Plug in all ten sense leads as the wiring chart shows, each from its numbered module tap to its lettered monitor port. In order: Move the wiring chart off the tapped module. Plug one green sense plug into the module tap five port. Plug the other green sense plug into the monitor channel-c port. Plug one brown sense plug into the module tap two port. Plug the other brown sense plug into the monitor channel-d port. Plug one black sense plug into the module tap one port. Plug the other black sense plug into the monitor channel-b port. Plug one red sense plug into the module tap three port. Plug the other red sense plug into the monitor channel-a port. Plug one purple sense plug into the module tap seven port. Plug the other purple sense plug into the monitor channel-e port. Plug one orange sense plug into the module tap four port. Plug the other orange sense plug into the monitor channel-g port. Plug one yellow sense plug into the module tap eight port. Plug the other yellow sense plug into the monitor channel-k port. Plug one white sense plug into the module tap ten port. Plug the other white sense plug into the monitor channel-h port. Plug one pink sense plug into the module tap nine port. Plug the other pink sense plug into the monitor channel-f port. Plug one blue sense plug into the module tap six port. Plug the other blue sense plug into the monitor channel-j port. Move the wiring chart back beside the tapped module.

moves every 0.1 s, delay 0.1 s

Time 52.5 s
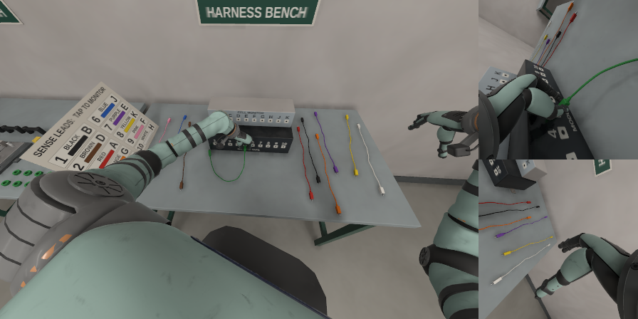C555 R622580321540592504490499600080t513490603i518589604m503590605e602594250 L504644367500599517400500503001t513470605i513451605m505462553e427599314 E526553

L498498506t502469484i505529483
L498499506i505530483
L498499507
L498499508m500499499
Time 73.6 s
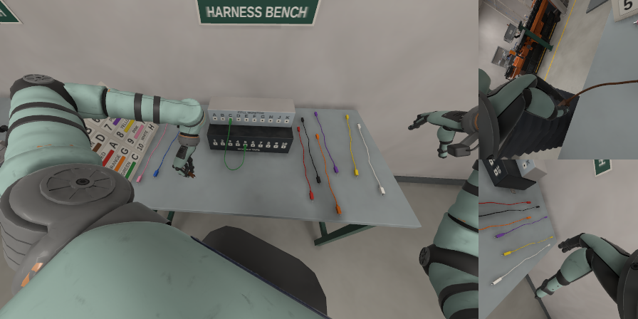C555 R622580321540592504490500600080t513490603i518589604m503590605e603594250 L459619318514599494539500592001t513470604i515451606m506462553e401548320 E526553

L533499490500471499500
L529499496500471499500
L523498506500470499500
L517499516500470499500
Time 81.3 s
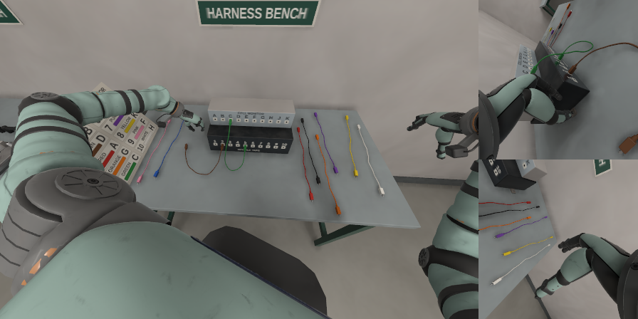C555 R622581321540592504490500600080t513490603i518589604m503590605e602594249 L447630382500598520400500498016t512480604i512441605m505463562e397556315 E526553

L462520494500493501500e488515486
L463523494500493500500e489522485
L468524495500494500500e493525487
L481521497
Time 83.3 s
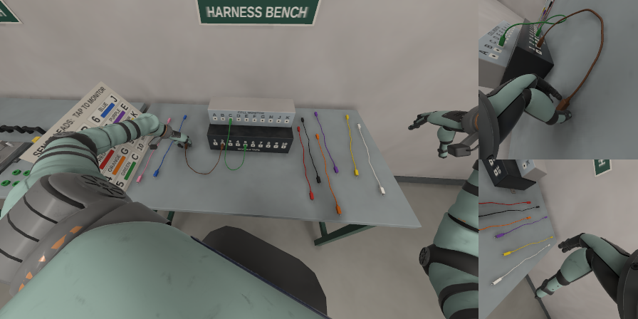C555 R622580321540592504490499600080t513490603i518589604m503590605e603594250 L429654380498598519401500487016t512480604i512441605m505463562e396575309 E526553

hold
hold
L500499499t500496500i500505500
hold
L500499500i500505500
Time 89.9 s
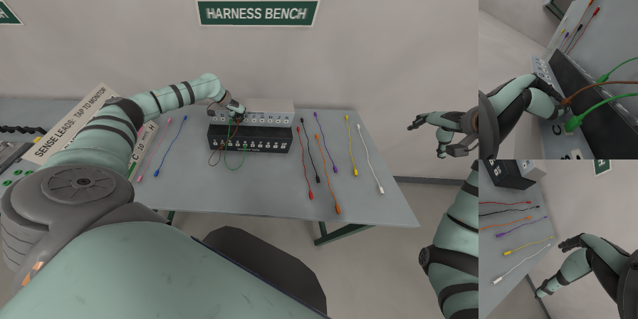C555 R622580321540592504490499600080t513490603i518589604m503590605e602594251 L497620388500598520400500500000t515470604i514452605m505462552e423567331 E526553

L500498499500500500500t500499500i500500501
L500498499t501501500i500499500
Lt500501500i499498500
L500499498t500501499
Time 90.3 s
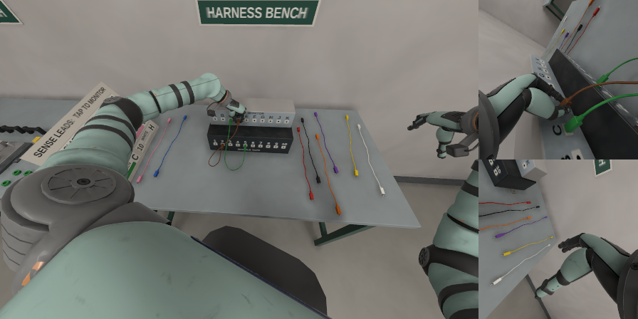C555 R622580321540592504490500600080t513490603i518589604m503590605e603594249 L497620387500598519400500500004t515472604i515450606m505462552e423567330 E526553

L500496497t500502499i500498499
L499483495t499508500i499491499m500501504
L497468493500498500500t498509500m500501503
L492455489501495500500t498506501i499494500m500502506
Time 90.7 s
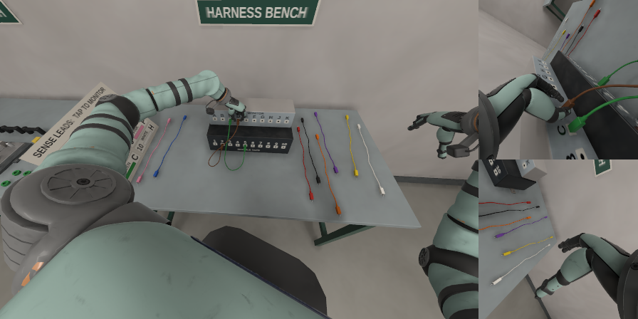C555 R622580321540592504490499600080t513490603i518589604m503590605e602594249 L496613386500598520400500498012t514478604i514444605m505463555e420563330 E526553

L486446487501491500500t499502500i499498500m500500505
L482441486501488500500m500500505
L480441485502487500500m500499504
L479444486502487501500m500500502
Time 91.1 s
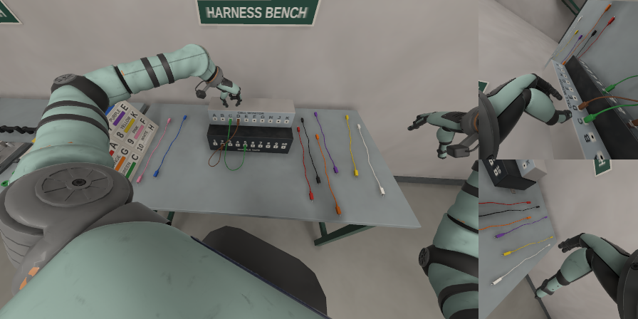C555 R622580321540592504490499600080t513490603i518589604m503590605e603594250 L488586380495597523402500479015t513480604i513441605m505464561e409547325 E526553

L481448487501488501500m500500502
L486459490500491500500
L491472493500494500500
L495484496500496500500
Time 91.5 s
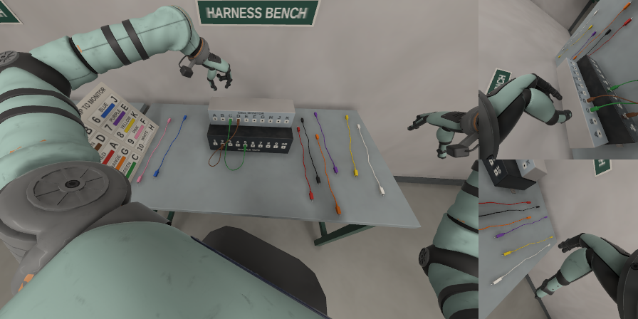C555 R622580321540592504490500600080t513490603i518589604m503590605e603594250 L482571376492597523406500467015t513480604i513441605m505464562e403537320 E526553

L498493498
L499496499
hold
hold
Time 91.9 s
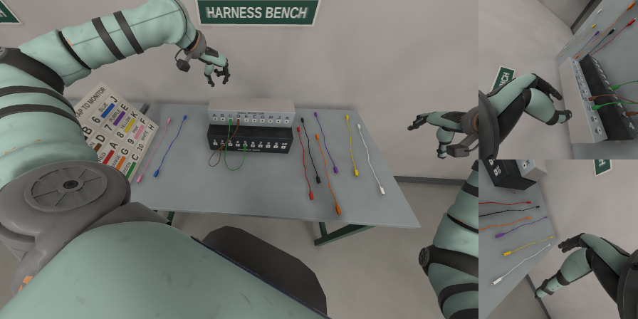C555 R622580321540592504490500600080t513490603i518589604m503590605e603594250 L481570376492597523406500466015t513480604i513441605m505464562e403536319 E526553

hold
B500501503
B499506512
B497512526
B495517539
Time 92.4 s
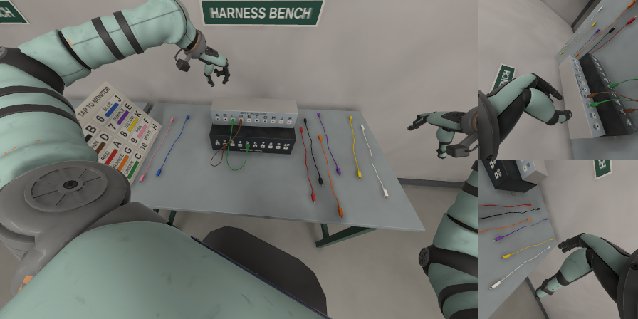C555 R622581321539592504490499600080t513490603i518589604m503590605e602594248 L481569376491597523406500466015t513480604i513441605m505464562e403536321 E526553

B494522550
B492527559
B491530566
B491532570
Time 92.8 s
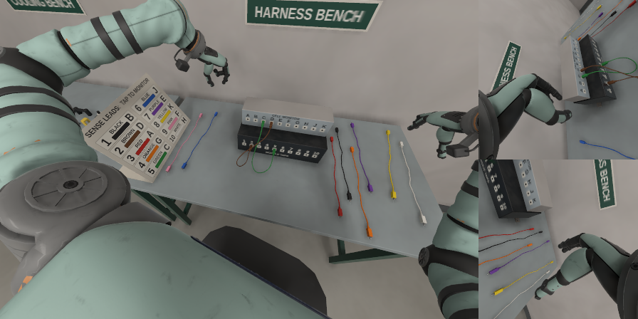C555 R622580320540592504490500600080t513490603i518589604m503590605e602594249 L481570376492597523406500466015t513480604i513441605m505464562e402536319 E526553

B491533572
B490532572
B491530568
B492528561
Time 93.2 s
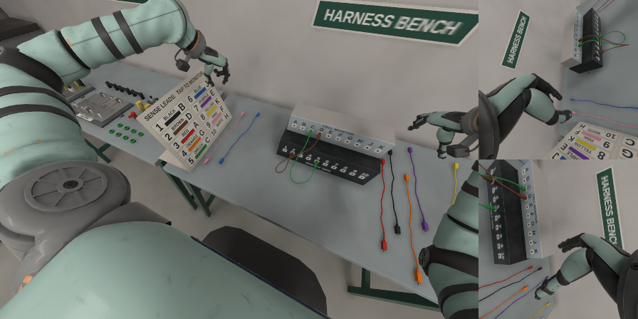C555 R622580320540591504490500600080t513490603i518589604m503590605e603594249 L481570376492597523406500466015t513480604i513441605m505464562e403536319 E526553

L502498497501500501500 B493524553
B495519543
B497514530
B498508516
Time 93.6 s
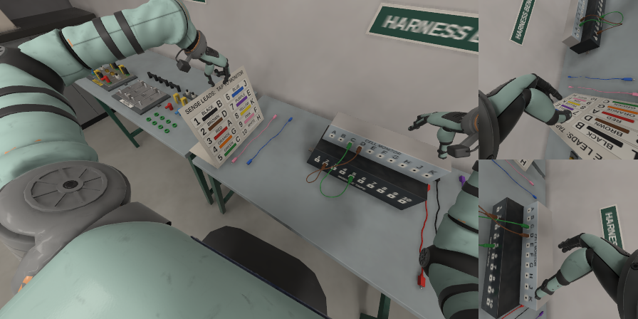C555 R623580321540591504491500600080t513490603i518589604m503590605e605594249 L482570376492597524406500466015t513480604i513441605m505464562e405536320 E526553

B500503508
B503504512
B507509524
B511514537
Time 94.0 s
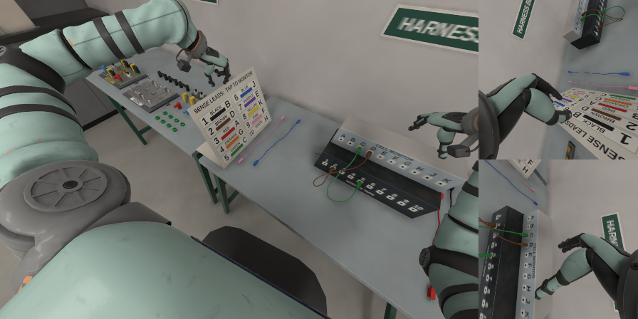C554 R622581321540592505490499600080t513490603i518589604m503590605e601594251 L481569376491597524406500466015t513480604i513441605m505464562e401536321 E526553

B514518548
B516522558
B518526566
B519528570
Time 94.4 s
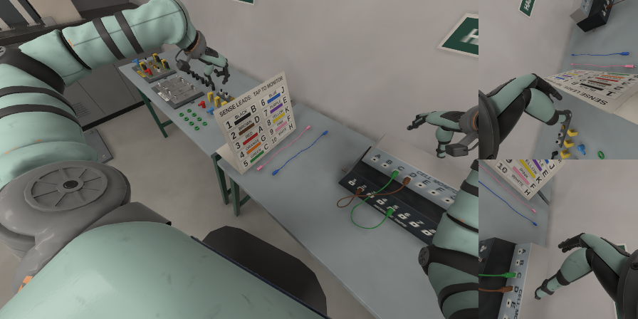C555 R622580321540592504490500600080t513490603i518589604m503590605e602594250 L481570376491597523406500466015t513480604i513441605m505464562e402536319 E526553

B519528572
B519528572
B518526568
B516524562
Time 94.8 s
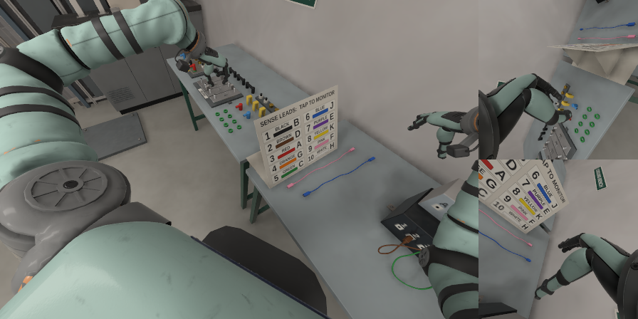C555 R622580320540592504490500600080t513490603i518589604m503590605e603594249 L481570376492597523406500466015t513480604i513441605m505464562e402536319 E526553

B514521554
B512516543
B509511530
B505507517
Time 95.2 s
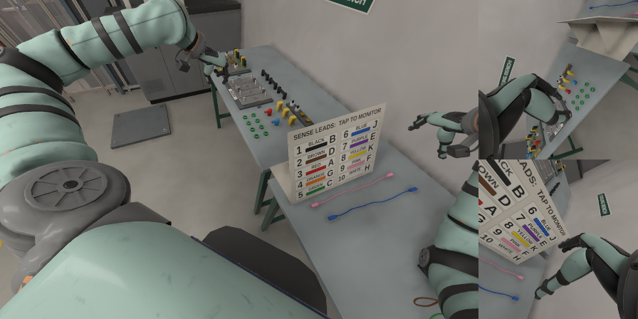C555 R623580320540591504491500600080t513490603i518589604m503590605e604594248 L482570375492597523406500466015t513480604i513441605m505464562e403536318 E526553

hold
hold
hold
hold
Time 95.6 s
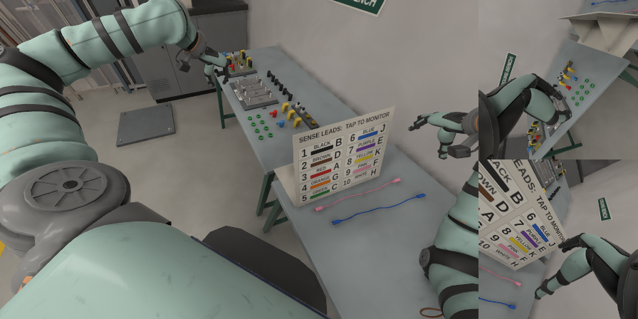C555 R622580321540592504491499600080t513490603i518589604m503590605e602594250 L481570376491597524406500466015t513480604i513441605m505464562e402536320 E526553

hold
hold
E490499
E470498
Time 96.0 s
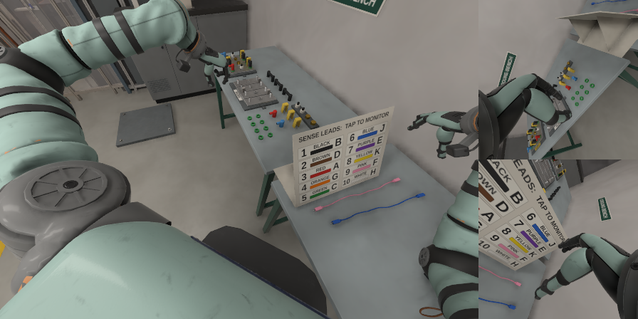C555 R622580322540592505490500599080t513490603i518589604m503590605e603594250 L480570376491597523406500465015t513480604i513441605m505464562e402536318 E526553

E443496
E414494
E388492
E367491
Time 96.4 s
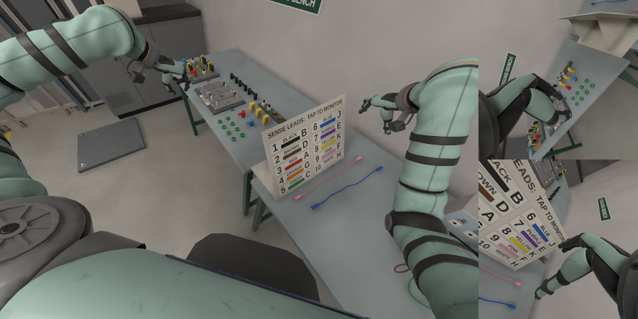C553 R585581356536592517458499591080t513490603i518589604m503590605e590594282 L434570361484597519422500437015t513480604i513441605m505464562e378536282 E507551

E350490
E339489
E335489
E337489
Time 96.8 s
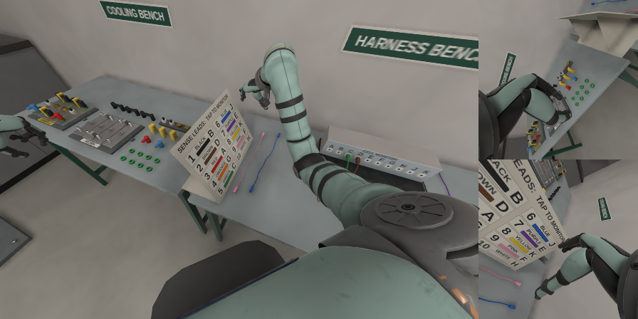C551 R486582380517592536410500543080t513490603i518589604m503590605e536595326 L365571288476597505480500402015t513480604i513441605m505464562e373537191 E468549

E345490
E359491
E379492
E404493
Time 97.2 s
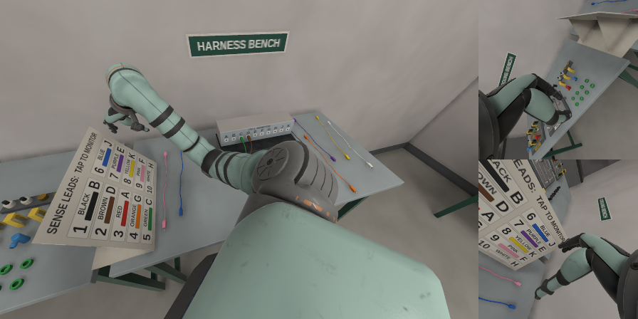C547 R397583340492592539402500480080t513490603i518589604m503590605e470597328 L357572194478597489543500410015t513480604i513441605m505464562e422539122 E430546

E433495
E462497
hold
hold
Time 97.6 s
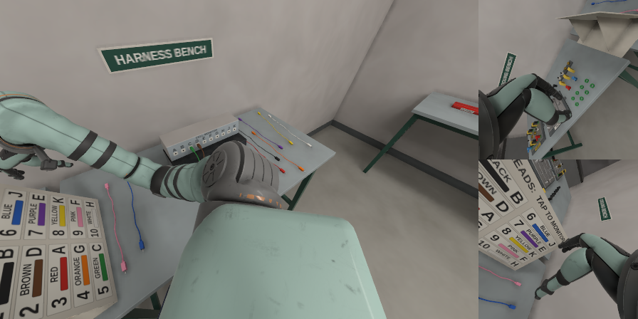C546 R374583313483592536409500458080t513490603i518589604m503590605e448597318 L369573162481597484563500422015t513480604i513441605m505464562e448539106 E417545

hold
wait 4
Ri499500500m500493500
Ri497500500m500474495
Ri496500500m501455478
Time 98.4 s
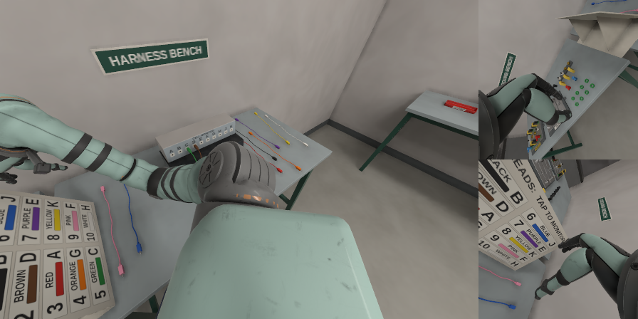C546 R374583313483592536409500458080t513490603i517589604m503581605e448597318 L369573161481597484563500423015t513480604i513441605m505464562e449539106 E417545

Ri496500500m502456461
Rm501473463
Rm500491478
Rm501498494
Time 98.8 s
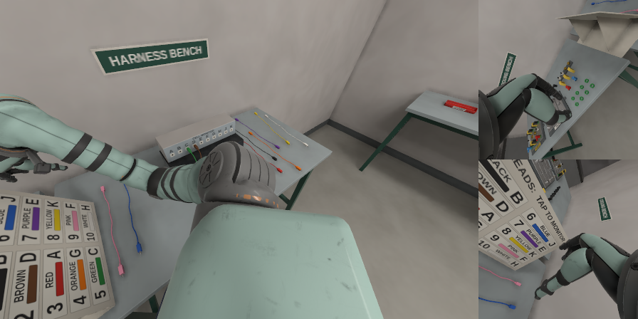C546 R374583313483592536409500458061t513490603i513588604m505538567e448597318 L369573161481597484563500423015t513480604i513441605m505464562e449539106 E417545

Rm500499497
R504500503500501500500t500503501i500497501
R513506510501505500500t500508501i500491501
R523513519503509501500t500511501i500488501
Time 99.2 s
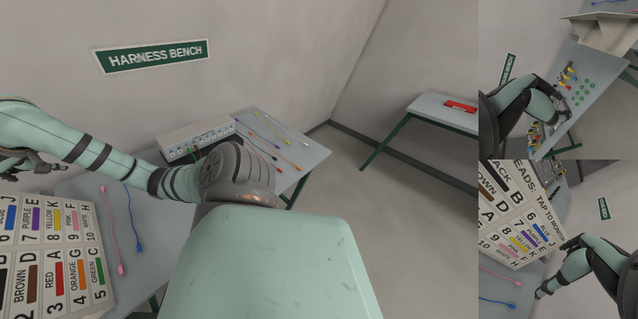C546 R375584314483591537409500459058t513491604i513586605m505536563e450599319 L369573161481597484563500423015t513480604i513441605m505464562e449539106 E417545

R534519528504513501500t500512501i500489500
R541524534505516501500t500511500
R544526536505518501500t500511500i500494499
R544526537505519500500t500511500i500490500
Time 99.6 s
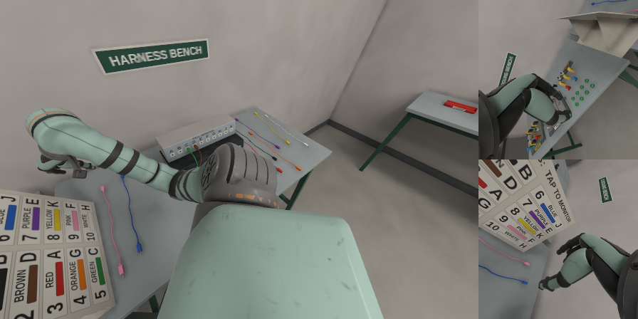C546 R390594326490588545402499479037t513505605i513573606m505536562e466609324 L369573161481597484563500423015t513480604i513441605m505464562e449539106 E417545

R544526537505519499500t500510500i500489500
R545525536505520499500t500509500i500489500
R547523535504523499500t500508500i500494500
R549520533503526499500t500502499i500493499
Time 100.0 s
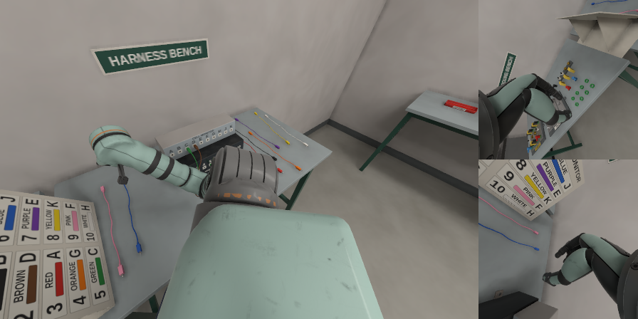C546 R413606345507585553401500514018t513517605i513560606m505536562e486617327 L369573161481597484563500423015t513480604i513441605m505464562e449539106 E417545

R550517532502528499500t501515496i502482495m500500498
R550515531500529499500t500502499i500497499m500501500
R550514529500530500500t501511497i501491497m500500499
R550514529500530500500t499495501i498510502m500500501
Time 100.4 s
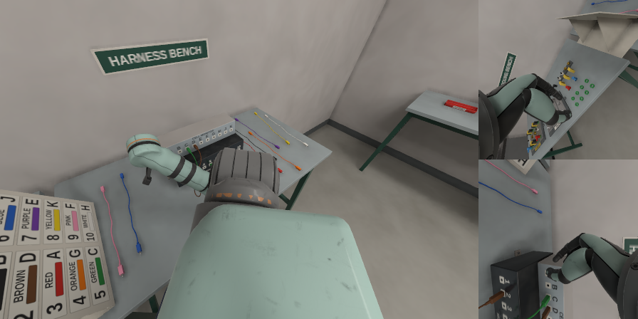C546 R432613357526585547413500549006t513525603i514550603m505537561e499622321 L369573161481597484563500423015t513480604i513441605m505464562e448539106 E417545

R550514529500530499500t499495502i499508502
R550514529500530499500m500500501e516504491
R552515529500527500500e521502495
R555517528500524501500t500499500e527501496
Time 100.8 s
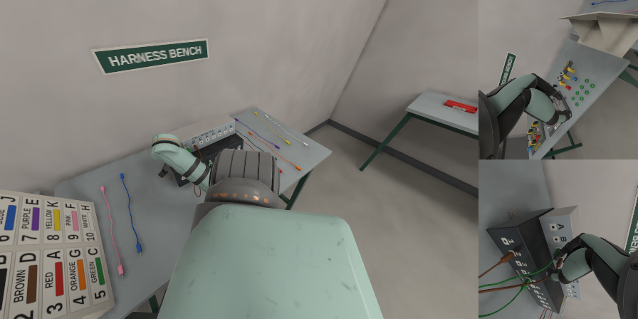C546 R458620371545585528446500584015t512520605i513558605m505536562e507624317 L369573161481597484563500423015t513480604i513441605m505464562e448539106 E417545

R557520526499520501500e535498496
R556521523499515502500e542494496
R557522521499511503500e549490496
R557523520499509503500e551487494
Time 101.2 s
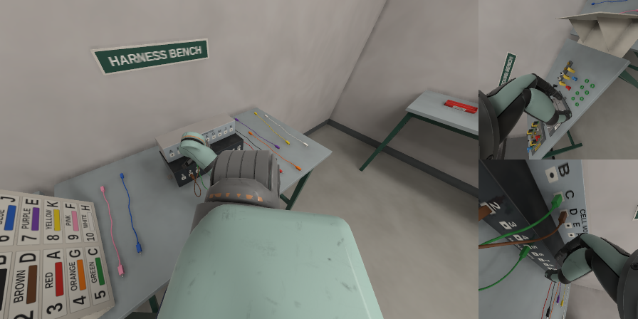C546 R479629380547587516467500594015t512520604i513559605m505536562e526621315 L369573161481597484563500423015t513480604i513441605m505464562e448540106 E417545

R557522520500509503500e545485493
R557519521500512505500e536486492
R557515522499518506500e522491494
R555510522499523507500e509496499
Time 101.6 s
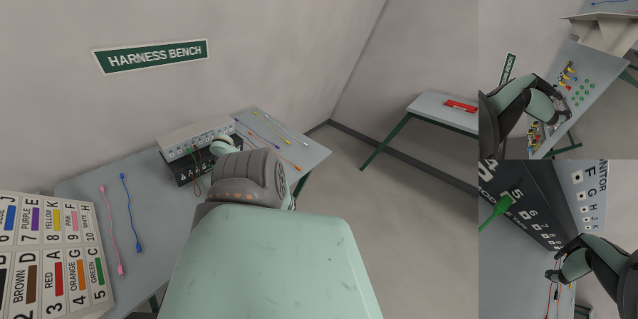C546 R507639391543590505488500599015t512520604i513559605m505536562e541616313 L369573161481597484563500423015t513480604i513441605m505464562e448539106 E417545

R551506521500526507500e500499503
R546503520501528507500e493501507
R543501519502528507500e491500510
R543501519503528507500e492499513
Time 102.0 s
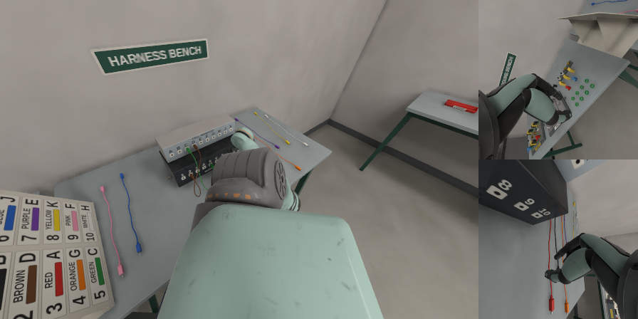C546 R529642399531595490530501595015t512520604i513559605m505536562e539615316 L369573161481597484563500423015t513480604i513441605m505464562e448539106 E417545

R543501518504528507500e493496516
R543501518505528506500e494494518
R542502517505527505500e496491520
R536505515505524504500
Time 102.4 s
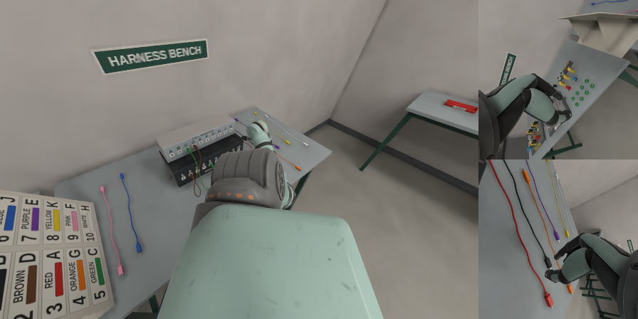C546 R548643407515598486567501575015t512520604i513559605m505536562e537612324 L369573161481597484563500423015t513480604i513441605m505464562e448539106 E417545

R521511509503515502500
R507516503501506500500
R501512501
R500504500501500500500
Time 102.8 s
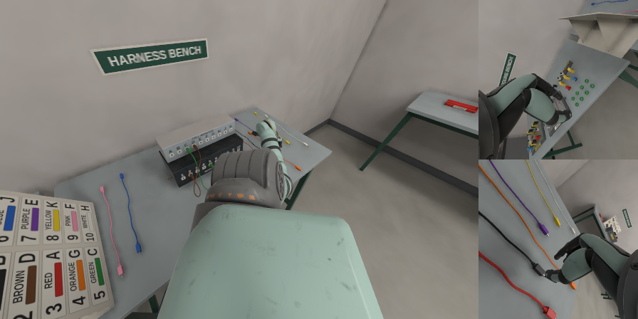C546 R553648410511598486577501564015t512520604i513559605m505536562e536611326 L369573161481597484563500423015t513480604i513441605m505464562e448539106 E417545

R500500499
hold
hold
hold
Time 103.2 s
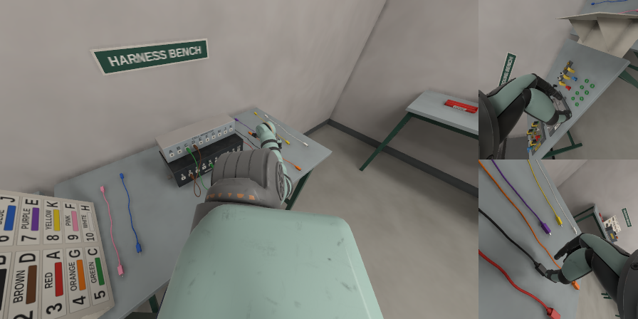C546 R553649410511599487577500564015t512520604i513559605m505536562e536611326 L369573161481597484563500423015t513480604i513441605m505464562e448539106 E417545

hold
R499498500
R499497499
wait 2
R501501500
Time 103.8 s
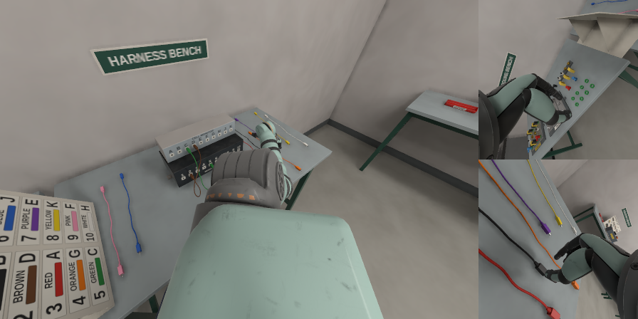C546 R553649410511599487577500564015t512520604i513559605m505536562e536611326 L369573161481597484563500423015t513480604i513441605m505464562e448539106 E417545

R501509498
R501517496
R500517497
R500513499
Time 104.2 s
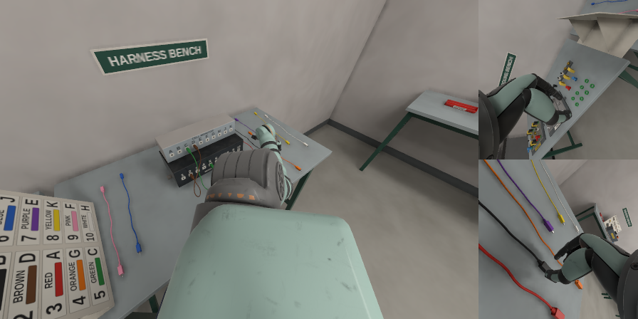C546 R553654409511599487577500564015t512520604i513559605m505536562e536612325 L369573161481597484563500423015t513480604i513441605m505464562e448539106 E417545

R500507500500499500500
R500502499
R500500499
hold
